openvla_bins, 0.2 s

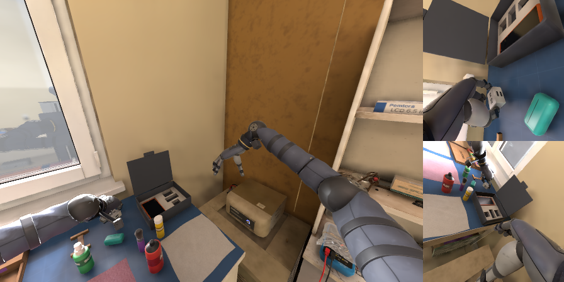R 76 140 619, 0 95 33, -99 -4 11, 96, tips 15 -12 123, 21 106 124, 4 106 125, -13 107 122, -28 104 102. L -418 313 566, -46 80 39, -16 35 -92, 11, tips 16 -44 122, 21 -101 124, 6 -39 65, -10 -34 61, -17 -27 83. Base. Camera 1306, 0 -95 -33

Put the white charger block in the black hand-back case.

128 128 128 128 128 128 255 128 128 128 128 128 128 128 128 128 128 128 128 128 128 128 133 105 124 127 143 133 0 129 127 128 128 128 128 128 127 127 128 127 127 128 128 127 128 128 128
